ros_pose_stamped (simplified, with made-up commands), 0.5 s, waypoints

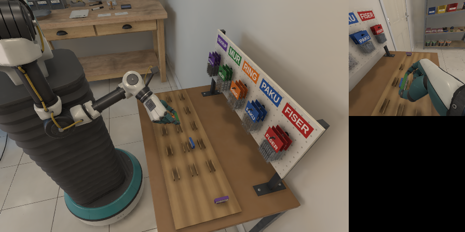R 385 -393 161, 66 -26 -71, -36 -93 1, 28, tips 15 16 124, 16 75 125, 6 44 64, -10 41 57, -21 40 52. Base. Camera 89 -840 716, 38 59 -71, 84 -55 -1
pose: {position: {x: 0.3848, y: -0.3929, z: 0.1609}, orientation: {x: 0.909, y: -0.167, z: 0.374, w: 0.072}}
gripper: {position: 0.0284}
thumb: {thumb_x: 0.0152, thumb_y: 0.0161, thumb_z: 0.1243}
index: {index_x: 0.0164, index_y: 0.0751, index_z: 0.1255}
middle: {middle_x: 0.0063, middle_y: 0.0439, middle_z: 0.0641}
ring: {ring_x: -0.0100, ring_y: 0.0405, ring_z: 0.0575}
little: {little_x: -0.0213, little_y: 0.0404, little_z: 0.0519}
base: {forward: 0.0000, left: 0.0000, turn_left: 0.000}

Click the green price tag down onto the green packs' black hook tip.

pose: {position: {x: 0.4874, y: -0.3698, z: 0.2307}, orientation: {x: 0.909, y: -0.164, z: 0.376, w: 0.068}}
gripper: {position: 0.0134}
thumb: {thumb_x: 0.0170, thumb_y: 0.0388, thumb_z: 0.1195}
index: {index_x: 0.0182, index_y: 0.0530, index_z: 0.1203}
middle: {middle_x: 0.0063, middle_y: 0.0449, middle_z: 0.0631}
ring: {ring_x: -0.0099, ring_y: 0.0432, ring_z: 0.0558}
little: {little_x: -0.0213, little_y: 0.0414, little_z: 0.0509}
base: {forward: -0.0001, left: 0.0001, turn_left: 0.000}
